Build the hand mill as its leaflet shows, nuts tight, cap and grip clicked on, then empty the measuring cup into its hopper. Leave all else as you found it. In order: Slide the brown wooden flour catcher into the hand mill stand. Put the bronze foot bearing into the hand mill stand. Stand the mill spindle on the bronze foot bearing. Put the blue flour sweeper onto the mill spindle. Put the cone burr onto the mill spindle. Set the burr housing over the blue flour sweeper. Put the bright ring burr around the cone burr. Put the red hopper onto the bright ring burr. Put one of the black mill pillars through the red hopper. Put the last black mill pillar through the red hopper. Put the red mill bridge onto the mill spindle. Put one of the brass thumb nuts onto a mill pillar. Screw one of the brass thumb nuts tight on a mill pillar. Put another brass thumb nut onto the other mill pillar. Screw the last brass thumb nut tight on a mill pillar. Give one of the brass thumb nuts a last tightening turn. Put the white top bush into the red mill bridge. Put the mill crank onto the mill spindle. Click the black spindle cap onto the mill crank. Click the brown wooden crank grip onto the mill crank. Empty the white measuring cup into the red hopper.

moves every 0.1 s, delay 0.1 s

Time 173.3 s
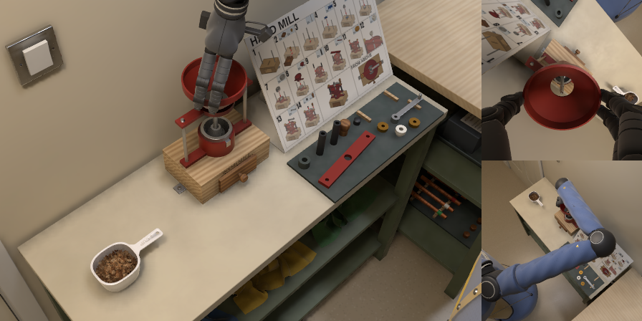C551 R487704470482598505481501402127t500424677i515573679m485573678e596580506

R500499499
R501499497
R501499496
R502498496
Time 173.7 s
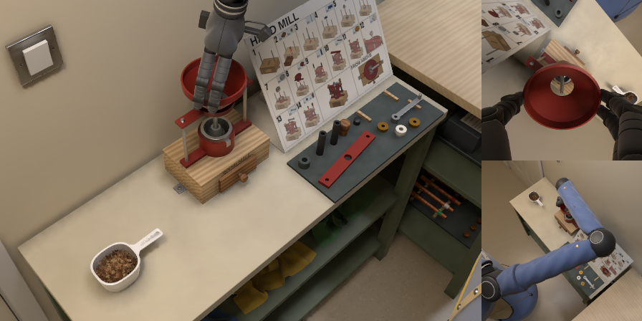C551 R487704470482598504481501402127t500424677i515573679m485573678e596580506

R502498498
R501499500
R502499501
R502499501
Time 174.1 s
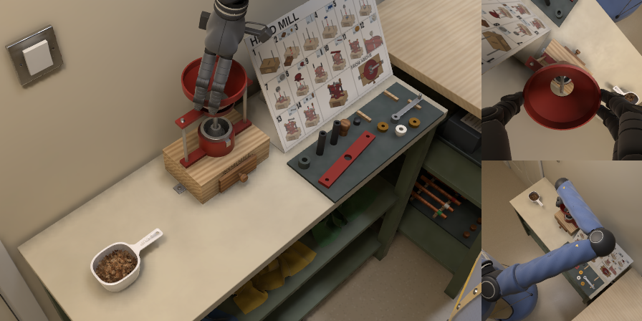C551 R487704470482598505481502402127t500424677i515573679m485573678e596580506

R501499499
hold
R501499498
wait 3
R500499499
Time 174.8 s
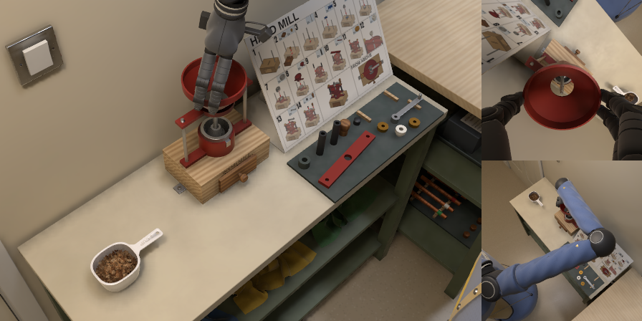C551 R487704470482598505481502402127t500424677i515573679m485574678e596580506

hold
hold
hold
R501499497
R501499496
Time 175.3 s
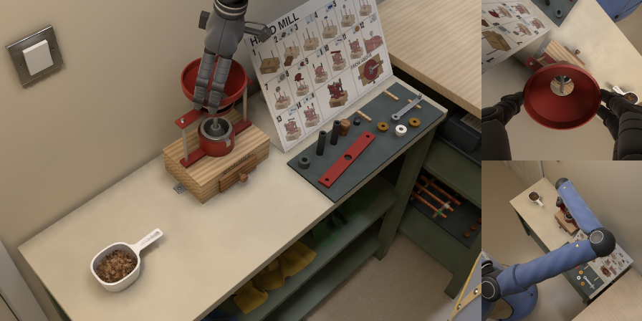C551 R487704470482598505481501402127t500424677i515573679m485573678e596580506

R501499497
R500499499
R500499501
R500499502
